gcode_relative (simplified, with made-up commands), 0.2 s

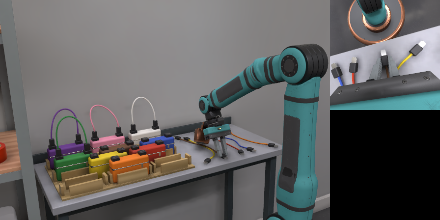R 435 -111 17, -43 16 -89, 36 93 0, 19. Base. Camera -441 1145 645, 67 -69 -27, -72 -69 -3

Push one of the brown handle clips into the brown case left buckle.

G91 G1 X0.0 Y0.0 Z0.0 A0.0 B0.0 C0.0 S0.0
